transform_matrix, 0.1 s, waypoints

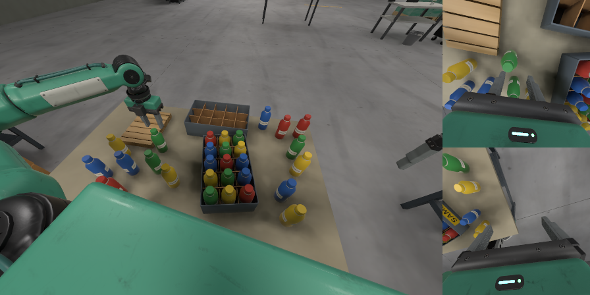R 432 -383 297, 0 0 -100, 0 -100 0, 110. L 463 419 180, 0 0 -100, 14 -99 0, 48. Base. Head 18 51. Camera 125 24 589, 59 19 -78, 31 -95 0
right matrix: 1.000 0.000 -0.002 0.432 0.000 -1.000 0.001 -0.383 -0.002 -0.001 -1.000 0.297; gripper: 0.110
left matrix: 0.990 0.139 0.002 0.463 0.139 -0.990 0.000 0.419 0.002 0.000 -1.000 0.180; gripper: 0.048
base: 0.000 0.000 0.000
head: 0.316 0.898

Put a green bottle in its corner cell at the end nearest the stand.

right matrix: 1.000 0.000 -0.001 0.432 0.000 -1.000 0.001 -0.384 -0.001 -0.001 -1.000 0.297
left matrix: 0.990 0.139 0.001 0.468 0.139 -0.990 0.004 0.444 0.001 -0.004 -1.000 0.172
base: 0.000 -0.001 0.000
head: 0.313 0.898
